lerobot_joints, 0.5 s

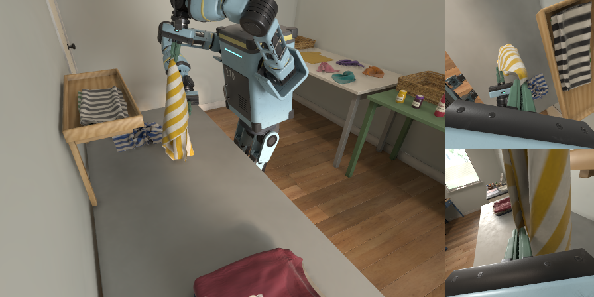R joints 114 17 -131 119 137 31 -37, 381 106 1079, 27 92 -28, 96 -29 -1, 2. L joints 148 25 -109 97 121 -84 120, 422 103 1319, 27 0 -96, 79 -57 22, 2. Torso joints 516. Base. Camera 715 1145 1611, -36 -75 -56, -90 44 0
{"right_j1.pos": 114.4, "right_j2.pos": 16.6, "right_j3.pos": -130.9, "right_j4.pos": 118.6, "right_j5.pos": 136.6, "right_j6.pos": 30.8, "right_j7.pos": -36.8, "right_grip.pos": 2, "left_j1.pos": 148.4, "left_j2.pos": 25.5, "left_j3.pos": -109.2, "left_j4.pos": 97.2, "left_j5.pos": 120.5, "left_j6.pos": -84.3, "left_j7.pos": 120.0, "left_grip.pos": 2, "t1.pos": 515.6, "forward.pos": 0.0, "left.pos": 0.0, "turn_left.pos": 0.0}

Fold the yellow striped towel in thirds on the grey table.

{"right_j1.pos": 117.2, "right_j2.pos": 18.3, "right_j3.pos": -131.7, "right_j4.pos": 120.1, "right_j5.pos": 136.8, "right_j6.pos": 27.6, "right_j7.pos": -36.2, "right_grip.pos": 0, "left_j1.pos": 148.1, "left_j2.pos": 26.3, "left_j3.pos": -108.2, "left_j4.pos": 97.7, "left_j5.pos": 120.1, "left_j6.pos": -85.3, "left_j7.pos": 115.6, "left_grip.pos": 0, "t1.pos": 515.7, "forward.pos": 0.1, "left.pos": 0.0, "turn_left.pos": 0.0}
